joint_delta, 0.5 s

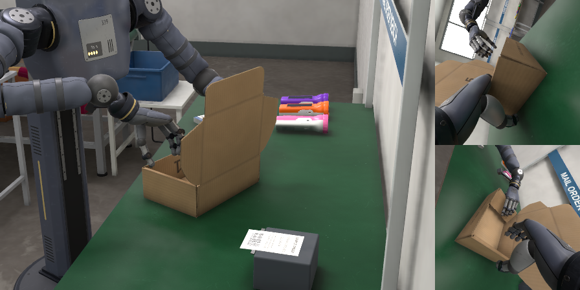R joints 61 62 -71 118 80 -44 -38, 495 -157 892, 38 3 -92, 12 99 8, 62, tips 14 8 124, 21 85 126, 4 85 125, -13 86 122, -28 88 109. L joints 21 34 -33 97 87 -45 -88, 537 82 789, 52 -36 -77, 8 93 -37, 68, tips 15 -11 124, 21 -99 125, 4 -89 125, -13 -84 122, -27 -84 110. Torso joints 648. Base. Camera 1456 -1183 1478, -57 73 -37, 79 61 -1

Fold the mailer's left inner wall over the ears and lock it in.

R499499500496503500496501t500500500i500500500m500500500r500500500 L500486491485491507492488t500498500i500515501m500504500r500502500l500501499
